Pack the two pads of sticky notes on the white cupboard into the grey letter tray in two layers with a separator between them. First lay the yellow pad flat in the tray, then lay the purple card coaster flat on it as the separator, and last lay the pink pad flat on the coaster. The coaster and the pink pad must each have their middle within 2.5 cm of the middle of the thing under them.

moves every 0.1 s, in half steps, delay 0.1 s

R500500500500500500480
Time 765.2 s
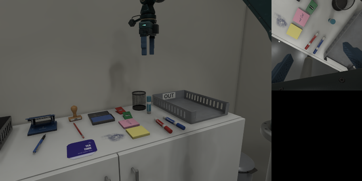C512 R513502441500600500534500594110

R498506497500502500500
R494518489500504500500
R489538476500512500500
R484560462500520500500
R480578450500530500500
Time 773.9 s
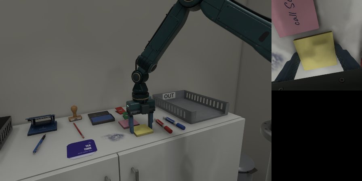C512 R503580412500600500591500542075

hold
R500488500
R500470500
R501438502
R505412506
R517398520
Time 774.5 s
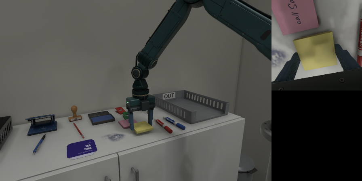C512 R503572412500600500591500542075

R533400533
R555420553
R572446569
R583474580
R585490586
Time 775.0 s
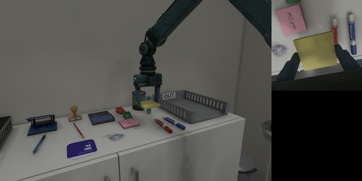C512 R515552423499600500591501542075

R588498586
R585500586
R587500585
R585500586
R586500588
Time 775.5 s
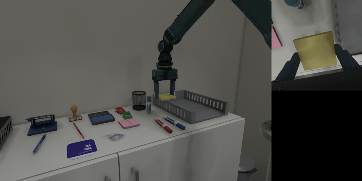C512 R536552444500600500591501542075

R585502586
R588500586
R587502585502498499500
R585512583
R580528580
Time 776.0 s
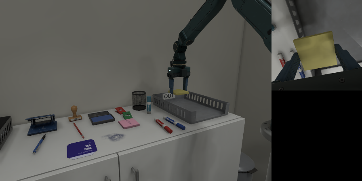C512 R557552466500600500590500543075

R563554563
R543572543
R521568522
R507546510
R501524502
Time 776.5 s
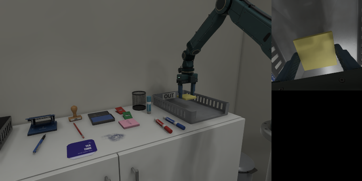C512 R569566477500600500590500543075

hold
hold
hold
R500506500
R500518500
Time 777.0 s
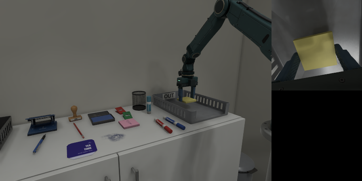C512 R569568477500600500590500543075

R500534500
R500544500
R500542500
R500534500
R500522500
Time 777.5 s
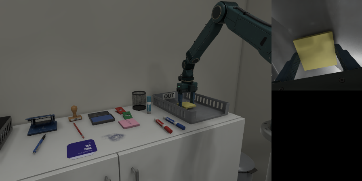C512 R569577477500600500590500543075

R500516500
R500510500
hold
hold
R500502500500500500515
hold
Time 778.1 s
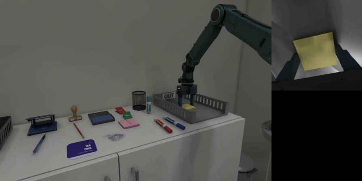C512 R569579477500600500590500543075

hold
hold
hold
hold
R500486500500500500520
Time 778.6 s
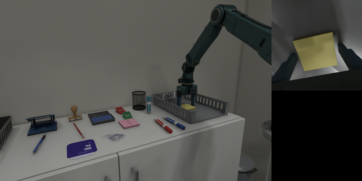C512 R569579477500600500590500543090

R500470500
R500440500
R498418497
R486398488
R469400476
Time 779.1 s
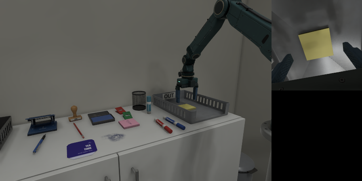C512 R568564477500600500590500543110

R447422457
R427448440500502500500
R414476430
R407490427
R409500426
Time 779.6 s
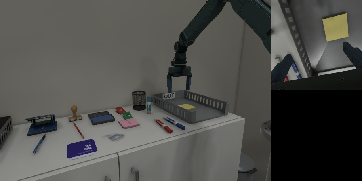C512 R551552463500600501591500542110

R409500426
R409500426
R406500426
R406500426
R408500424
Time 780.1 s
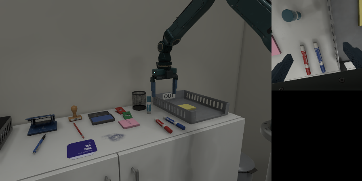C512 R528552444500600501591500542110

R409500426
R409502426498502501500
R406502426
R406500426
R408498424500500500500
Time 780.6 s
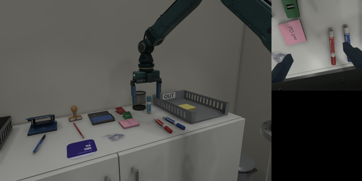C512 R505552426500600500591500541110

R409500426
R409500426
R407500427
R406500426
R406500426
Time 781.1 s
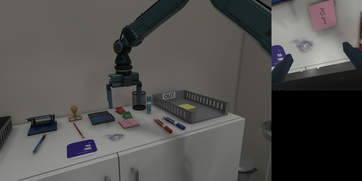C512 R483552408500600500591500541110

R408500424
R408502424
R409510426
R411520429498502501500
R421544435
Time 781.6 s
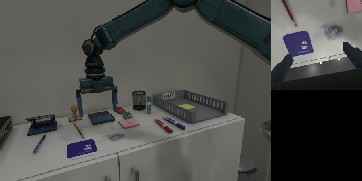C512 R460553389500600500591500541110

R433566445
R453586461
R472588479
R488572491
R495546496
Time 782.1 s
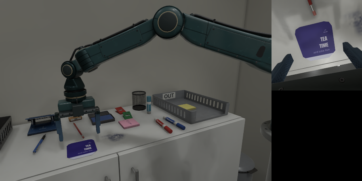C512 R450572381500600500592500540110

R498522501
hold
hold
hold
R501508502502500499500
R501520502
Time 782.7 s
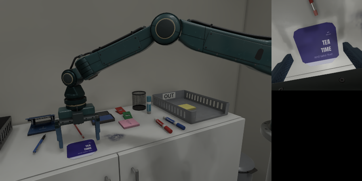C512 R449575381500600500592500540110

R503528500
R501526502
R501524502
R501518502
hold
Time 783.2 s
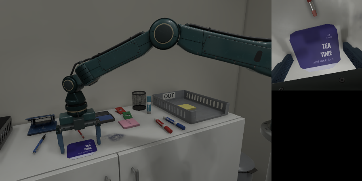C512 R450581381500600500592500540110

R500506500
hold
hold
R500506500500500500497
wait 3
R501506502502500499497
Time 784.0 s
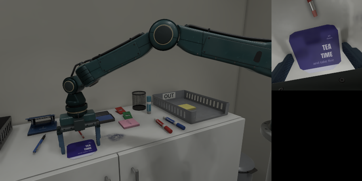C512 R450581381500600500591500540107

hold
R503506500500502500497
hold
R502506499500500500497
hold
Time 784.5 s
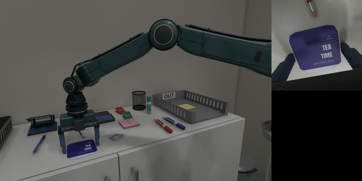C512 R450581381500600500592500540098

R502506499500500500497
hold
hold
R500506500
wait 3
R502504499511500504500
R502502499522500509500
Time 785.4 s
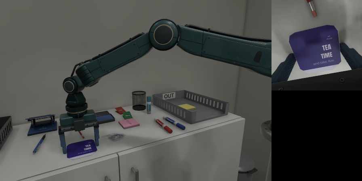C512 R450581381500600500592500540097

R500500497528500511500
R500496500528500511500
R500484500
R502468499510500503500
R501438502503500500500
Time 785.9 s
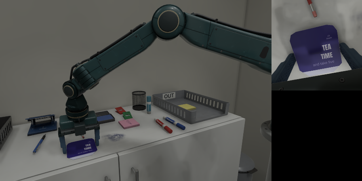C512 R450579381492598519592500540097

R504414502
R518396517
R536398528
R559416548
R576444561499500498500
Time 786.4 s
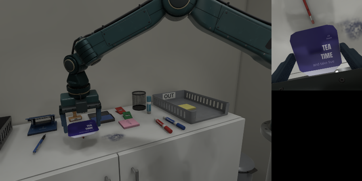C512 R454557385492598520592499540097

R588472574
R592488576497500500500
R594498574
R595500576499498498500
R596500578
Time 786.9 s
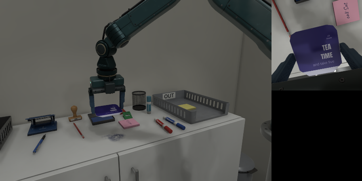C512 R476552402492598518591500540097

R593500577499500498500
R595500576499500498500
R595500576
R596500578499500498500
R595500576
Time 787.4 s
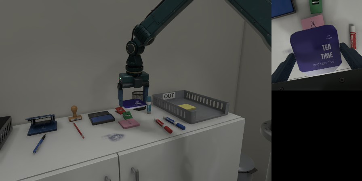C512 R500552421493598517591500541097

R595500576498500497500
R595500576
R593500577497498500500
R595500576
R595500576499500498500
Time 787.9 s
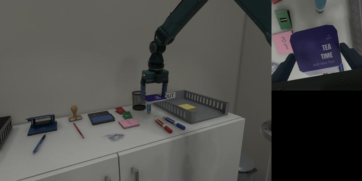C512 R523552440493599515591500542097

R595500576
R593500577499500498500
R595500579
R595502576499500498500
R595502576
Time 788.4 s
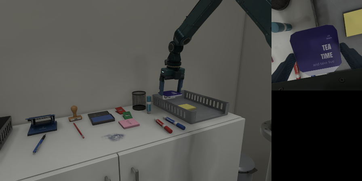C512 R546552459494599514591500542097

R593510573499500498500
R590522572
R573546560
R553564543
R527564522
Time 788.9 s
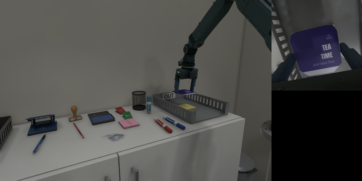C512 R567558476494599513591500542097

R510546510
R501524502
hold
hold
hold
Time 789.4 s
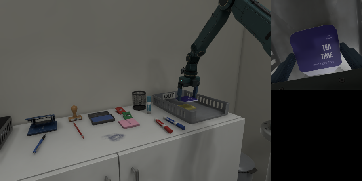C512 R569566477494599513591499542097

R500506500500498500500
R498518501
R498534501
R498544501
R500542500
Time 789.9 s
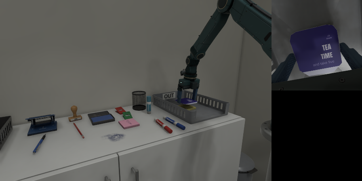C512 R569572478494599513590499543097

R501532502
R501524502
R500516500
R500510500
hold
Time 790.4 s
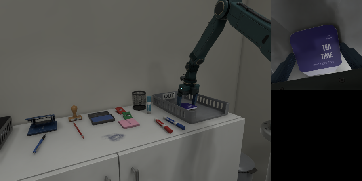C512 R569577478494599513590500543097

hold
R500502500500500500513
hold
hold
hold
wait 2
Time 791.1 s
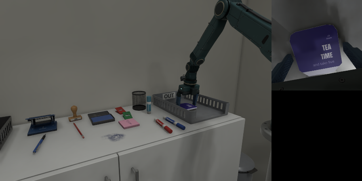C512 R569577478494599513590500543110

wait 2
R500488500500500500480
R500472500
R500444500
R496422498
R484406489499500498500
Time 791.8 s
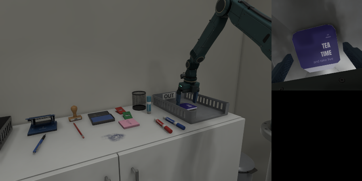C512 R569570478494599513590500543092

R466406478496500498500
R441426465
R419452453496500498500
R408478444496500498500
R404492442496502498500
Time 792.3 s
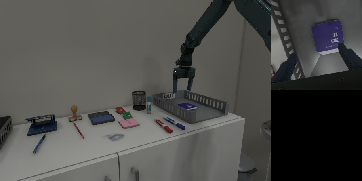C512 R556552470496599511590499543090

R404500440494502499500
R401500439494500499500
R401500442494500499500
R401500442495500496500
R401500442496500498500
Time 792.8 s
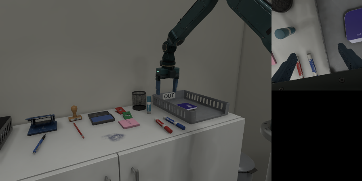C512 R532552456497600507591500542090

R401500439494500499500
R403500441494500499500
R403502441496500498500
R403508441496500498500
R404518442494500499500
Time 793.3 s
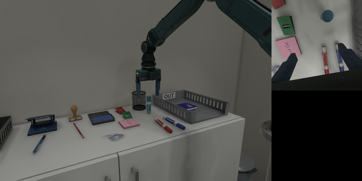C512 R508552441500600504591499542090

R412538446
R423560455497500500500
R446576468
R468582481
R486566491
